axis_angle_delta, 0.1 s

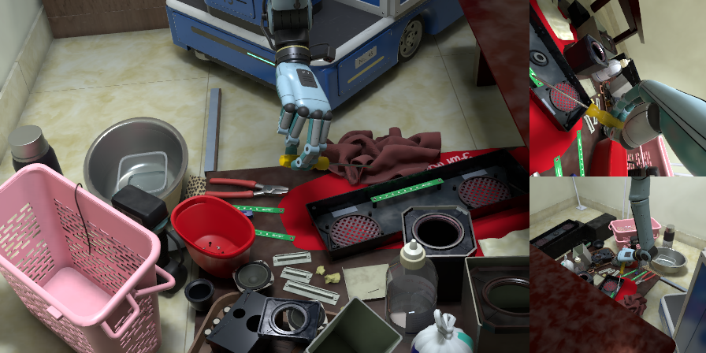R 622 448 186, 49 1 -87, 29 94 18, 19, tips 18 38 148, 28 74 150, 7 75 150, -12 51 66, -26 49 61. Camera 1322 1165 1002, -50 -58 -65, -70 71 -10

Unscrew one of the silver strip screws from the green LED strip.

position: -0.9 1.6 2.8; rotation: -0.27 -0.94 0.23 11.0; gripper: 0.4; thumb: 0.4 3.1 -1.3; index: -0.2 -1.6 -0.5; middle: -0.1 -1.7 -0.7; ring: 0.0 0.0 0.0; little: 0.1 -0.1 0.1
